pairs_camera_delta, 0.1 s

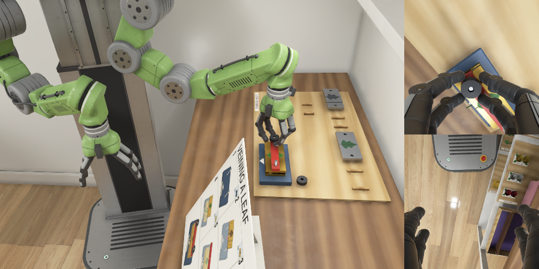R -248 109 978, 7 79 61, 99 -13 6, 126, tips 18 -74 147, 18 74 147, -18 74 147, -18 -74 147. L 218 8 1081, 6 79 61, 72 38 -57, 19, tips 18 17 147, 18 -17 147, -18 -17 147, -18 17 147. Base. Camera 755, -7 -79 -61

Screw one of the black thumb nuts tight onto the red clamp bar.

R: position x=+0 y=+0 z=+0 rotation rx=-0.1 ry=+0.1 rz=-0.1 | L: position x=+0 y=-1 z=+1 rotation rx=-1.9 ry=-23.4 rz=-17.9 grip=-2 thumb thumb_x=+0 thumb_y=+0 thumb_z=+0 index index_x=+0 index_y=+1 index_z=+0 middle middle_x=+0 middle_y=+1 middle_z=+0 ring ring_x=+0 ring_y=-1 ring_z=+0 | base forward=+0 left=+0 turn_left=+0.0
